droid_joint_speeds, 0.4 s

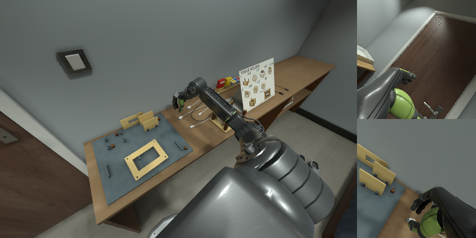R joints 22 50 -5 95 48 -73 14, 522 -420 139, 2 9 -100, 100 -10 2, 19, tips 15 30 124, 24 64 126, 6 64 126, -10 40 66, -22 39 60. L joints -48 11 74 143 108 -25 32, 254 436 388, 90 -44 0, -42 -85 -33, 96, tips 15 12 123, 21 -106 124, 4 -106 125, -13 -107 122, -28 -104 102. Torso joints 421. Base. Head -40 45. Camera 81 -53 633, 54 -45 -71, -64 -77 0

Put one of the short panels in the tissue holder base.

[0.34, -0.40, -0.27, -0.12, -0.16, -0.07, 0.26, 0.80, 0.000, 0.000, 0.000, 0.000, 0.000, 0.000, 0.000, 0.000, 0.000, 0.000, 0.000, 0.000, 0.000, 0.000, 0.000, 0.00, 0.00, 0.00, 0.00, 0.00, 0.00, 0.00, 0.00, 0.000, 0.000, 0.000, 0.000, 0.000, 0.000, 0.000, 0.000, 0.000, 0.000, 0.000, 0.000, 0.000, 0.000, 0.000, 0.000, 0.000, 0.000, 0.000, 0.00, 0.00]
